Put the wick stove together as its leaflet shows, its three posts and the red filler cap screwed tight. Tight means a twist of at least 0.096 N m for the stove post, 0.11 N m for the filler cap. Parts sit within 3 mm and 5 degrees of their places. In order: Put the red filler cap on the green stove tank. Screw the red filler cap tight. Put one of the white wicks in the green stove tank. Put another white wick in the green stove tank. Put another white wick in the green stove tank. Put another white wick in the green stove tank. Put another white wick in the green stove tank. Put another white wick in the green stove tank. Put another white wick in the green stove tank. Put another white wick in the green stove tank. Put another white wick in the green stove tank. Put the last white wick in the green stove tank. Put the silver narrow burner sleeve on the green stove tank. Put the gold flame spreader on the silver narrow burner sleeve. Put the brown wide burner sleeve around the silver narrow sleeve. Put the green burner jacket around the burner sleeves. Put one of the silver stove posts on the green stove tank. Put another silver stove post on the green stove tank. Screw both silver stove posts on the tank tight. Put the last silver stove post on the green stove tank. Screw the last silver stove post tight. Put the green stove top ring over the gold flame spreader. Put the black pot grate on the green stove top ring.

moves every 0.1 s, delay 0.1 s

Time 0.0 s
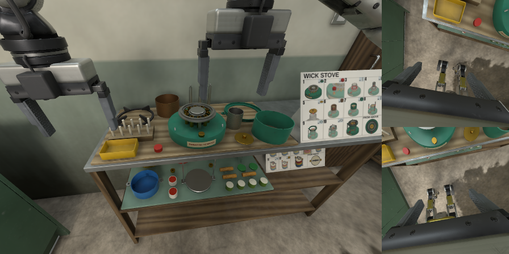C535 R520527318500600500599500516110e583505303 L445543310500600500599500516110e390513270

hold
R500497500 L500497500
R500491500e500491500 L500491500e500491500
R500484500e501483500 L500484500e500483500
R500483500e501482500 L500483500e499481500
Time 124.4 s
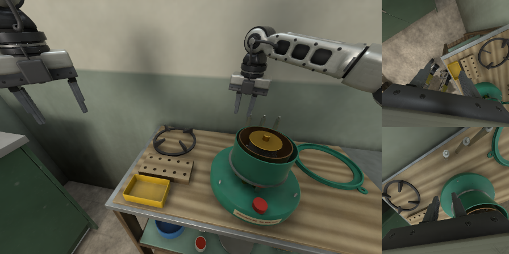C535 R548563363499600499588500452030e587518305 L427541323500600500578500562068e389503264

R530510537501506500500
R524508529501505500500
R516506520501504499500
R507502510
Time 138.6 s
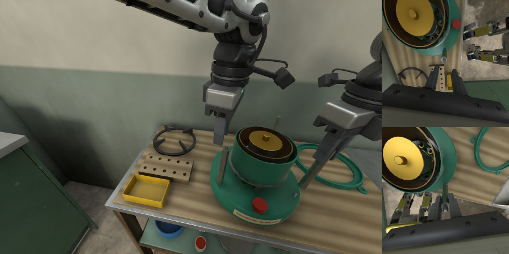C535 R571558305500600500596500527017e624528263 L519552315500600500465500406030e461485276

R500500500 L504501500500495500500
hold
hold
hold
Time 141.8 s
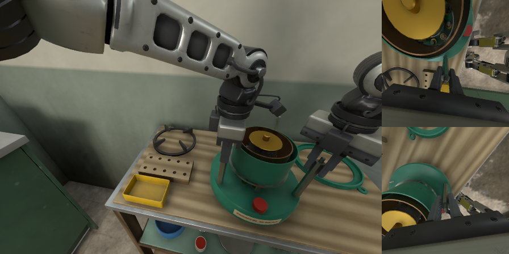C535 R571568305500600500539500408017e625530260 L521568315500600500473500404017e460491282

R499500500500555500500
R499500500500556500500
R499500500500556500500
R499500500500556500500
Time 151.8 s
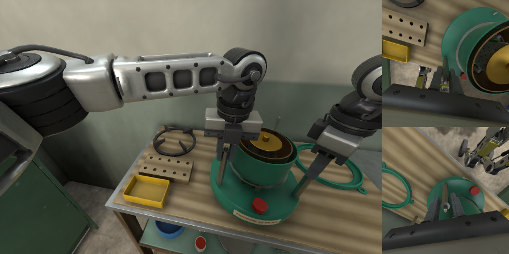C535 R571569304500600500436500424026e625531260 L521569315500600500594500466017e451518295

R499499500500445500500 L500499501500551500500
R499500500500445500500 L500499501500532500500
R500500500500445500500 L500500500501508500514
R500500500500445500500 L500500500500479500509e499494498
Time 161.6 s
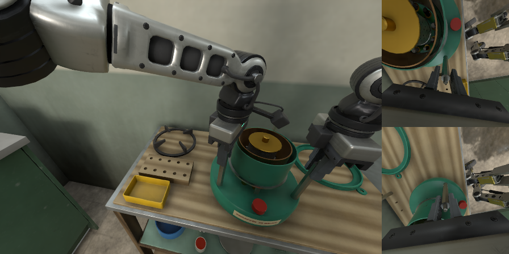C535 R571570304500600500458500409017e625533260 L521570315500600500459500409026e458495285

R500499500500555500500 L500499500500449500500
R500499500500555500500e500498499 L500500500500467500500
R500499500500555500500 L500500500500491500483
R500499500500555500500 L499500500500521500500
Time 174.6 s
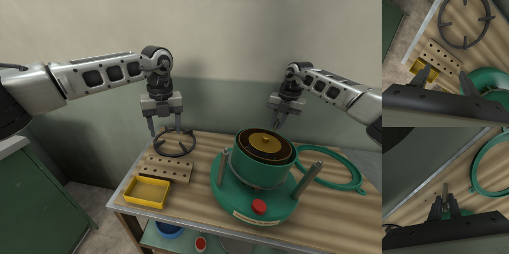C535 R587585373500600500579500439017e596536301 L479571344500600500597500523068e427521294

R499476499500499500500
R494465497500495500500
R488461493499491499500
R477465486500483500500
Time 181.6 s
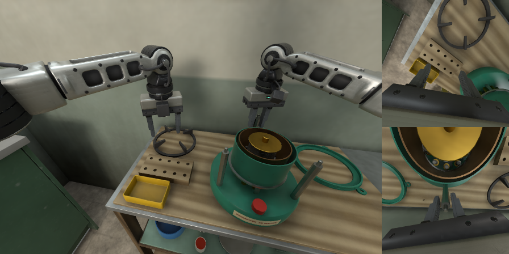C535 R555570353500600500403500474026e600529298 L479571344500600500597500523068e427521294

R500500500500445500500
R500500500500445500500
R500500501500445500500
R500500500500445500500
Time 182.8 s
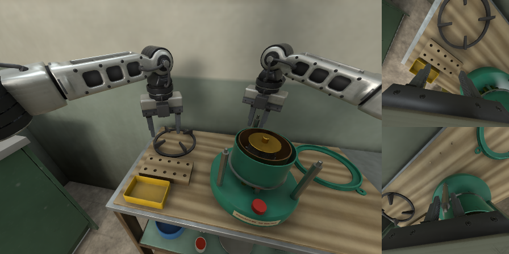C535 R555571353500600500591500458026e600530298 L479571344500600500597500523068e427521294

R500500500500445500500
R500500500500445500500
R500500500500449500500
R500500500500468500500
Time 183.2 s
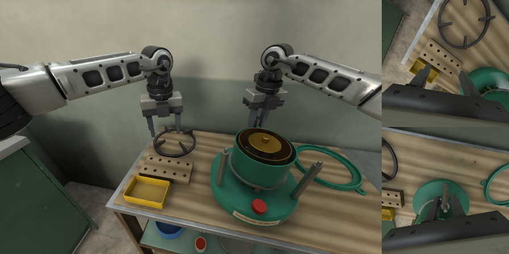C535 R555571353500600500593500536026e600531298 L479571344500600500597500523068e427521294

R500500500500492500483
R500500500500520500500e499496501
R500500500500543500500
R500500500500554500500
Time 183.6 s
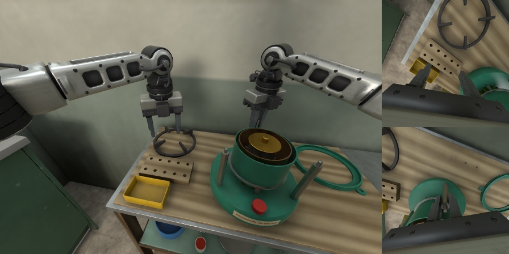C535 R555571353500600500599500515017e600530298 L479571344500600500597500523068e427521294

R500500500499555500500
R500500500499555500500
R500500500500555500500
R500500500500555500500
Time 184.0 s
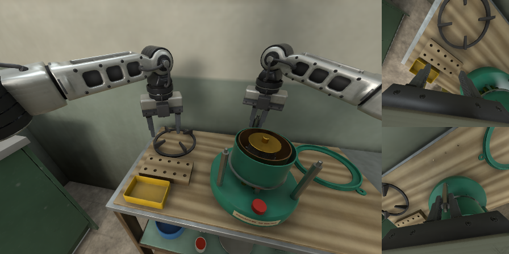C535 R555571353500600500579500438017e600530298 L479571344500600500597500523068e427521294

R500500500500555500500
R500500500500555500500e500497500
R500500500500555500500
R500500500500555500500
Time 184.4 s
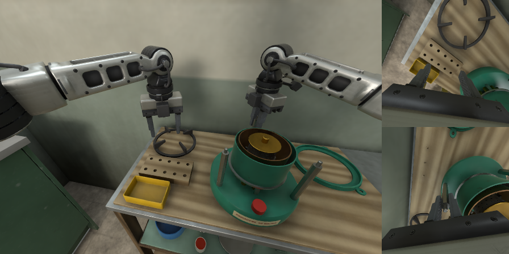C535 R555571353500600500509500400017e600530298 L479571344500600500597500523068e427521294

R500500500500552500500
R500500500500533500500
hold
hold
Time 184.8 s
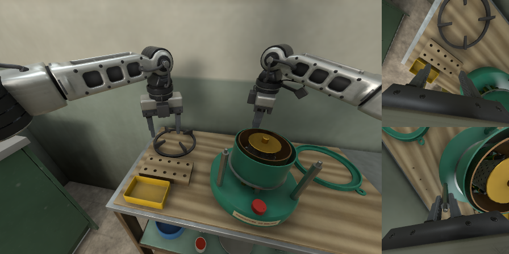C535 R555571353500600500460500408017e600530298 L479571344500600500597500523068e427521294

R500500500500500500500
hold
R500500500500504500500
R500500500500523500500
R500500500500543500500
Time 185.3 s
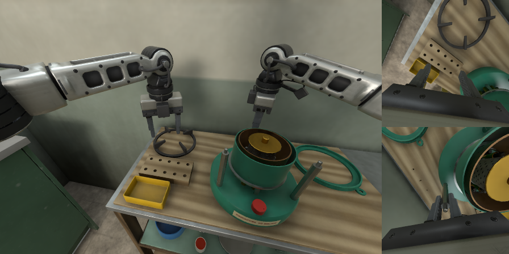C535 R555571353500600500448500415017e600530298 L479571344500600500597500523068e427521294

R500500500500553500500e499497501
R500500501500555500500
R500500501500555500500
R500500501500555500500
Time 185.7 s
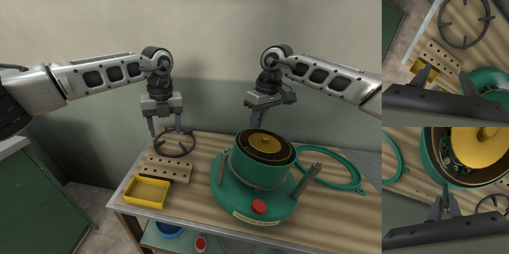C535 R555571353500600500402500478017e600530298 L479571344500600500597500523068e427521294

R500499500500555500500
R500499500500555500500
R500499501500555500500e501497498
R500499501500555500500
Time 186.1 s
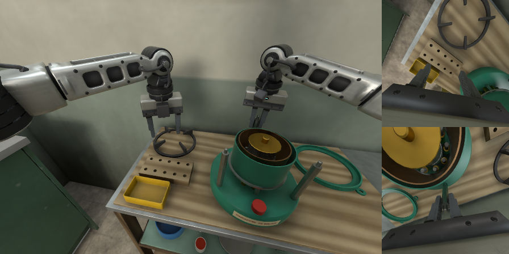C535 R555570353500600500417500556017e600529298 L479571344500600500597500523068e427521294

R500499501500555500500
R500499500500555500500
R500499500500555500500
R500499500500555500500
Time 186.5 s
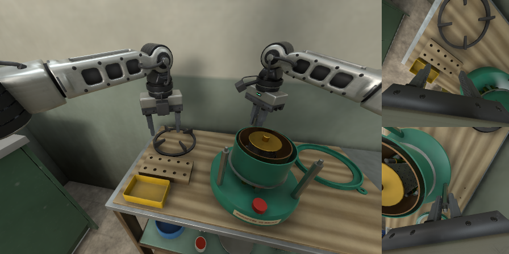C535 R555570353500600500484500599017e600528298 L479570344500600500597500523068e427521294

R500499500500555500500
R500499500500552500500
R500500500500533500500
R500500500500508500514
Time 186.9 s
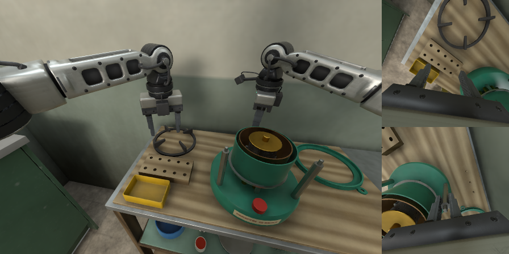C535 R555570353500600500550500587017e600529298 L479570344500600500597500523068e427521294

R500500500500478500509
R500500500500456500500e500497500
R500501500500447500500
R500500500500445500500
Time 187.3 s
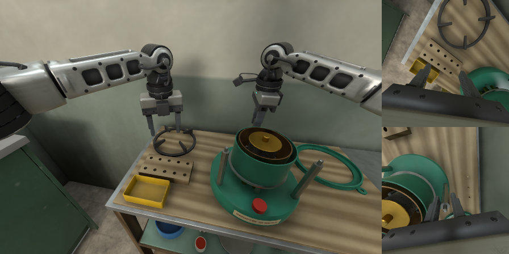C535 R555570353500600500501500600026e600528298 L479570344500600500597500523068e427521294

R500500500500445500500
R500500500500445500500
R500500500500445500500
R500500500500445500500
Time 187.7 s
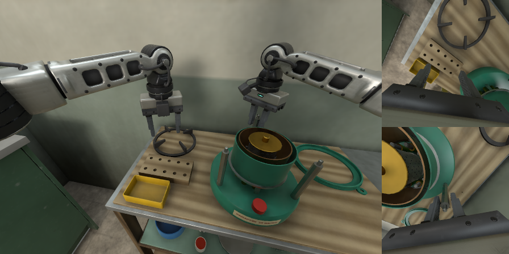C535 R555570353500600500427500569026e600529298 L479570344500600500597500523068e427521294

R500500500500445500500
R500501500500445500500
R500500500500445500500e500497500
R500500500500445500500
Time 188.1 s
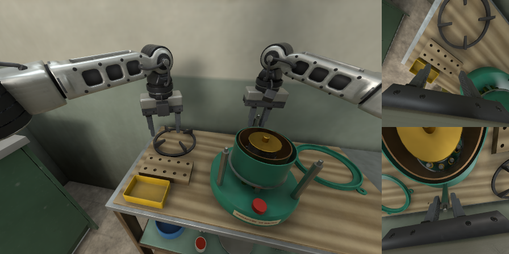C535 R555570353500600499400500494026e600529298 L479570344500600500597500523068e427521294

R500500500500445501500
R500501500500445501500
R501500500500445500500
R500499500501445500500
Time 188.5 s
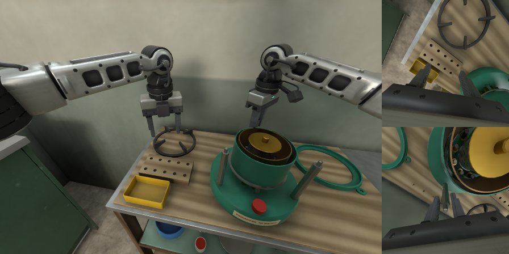C535 R555571353500600499436500423026e600530298 L479571344500600500597500523068e427521294

R500499500500445500500
R500500500500445500500
R500500500500445500500
R500500500500445500500
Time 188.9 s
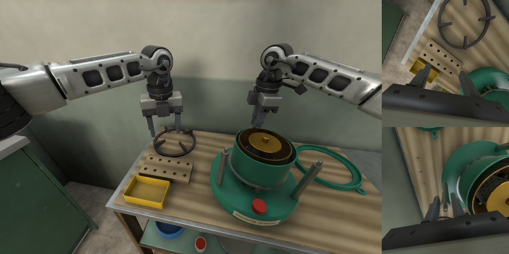C535 R555571353500600500512500401026e600530298 L479571344500600500597500523068e427521294

R500500500500446500500e500498500
R500501500500446500500
R500500500500445500500
R500500500500445500500
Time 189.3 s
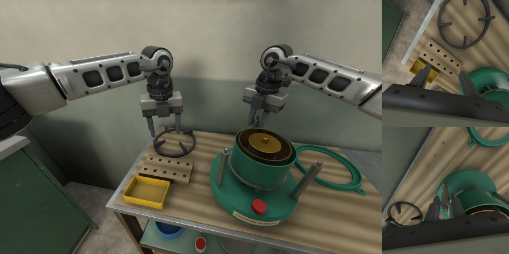C535 R555571353500600500580500440026e600530298 L479571344500600500597500523068e427521294

R500500500500445500500
R500500500500445500500
R500500500500445500500
R500500500500449500500
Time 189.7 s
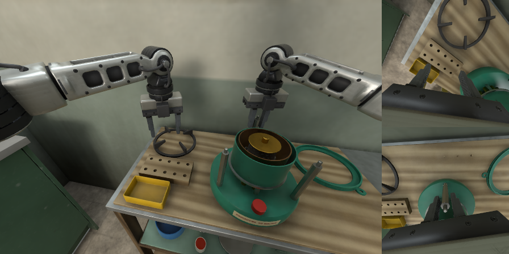C535 R555571353500600500598500518026e600531298 L479571344500600500597500523068e427521294

R500500500500467500500
R500500500500491500483
R500500500500520500500
R500500500500543500500e499496501
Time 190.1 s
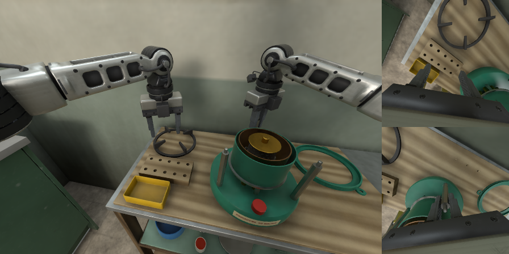C535 R555571353500600500594500534017e600531298 L479571344500600500597500523068e427521294

R500500500500554500500
R500500500500556500500
R500500500499555500500
R500500500499555500500
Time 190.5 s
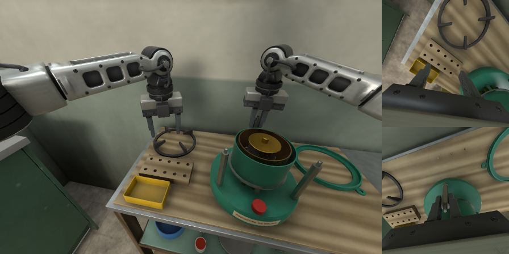C535 R555571353500600500589500455017e600531298 L479571344500600500597500523068e427521294

R500500500500555500500
R500500500500555500500
R500500500500555500500e499497501
R500500500500555500500
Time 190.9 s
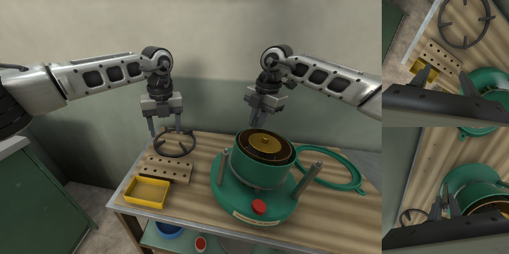C535 R555571353500600500529500404017e600530298 L479571344500600500597500523068e427521294

R500500500500555500500
R500499500500555500500
R500499500500555500500
R500499500500555500500
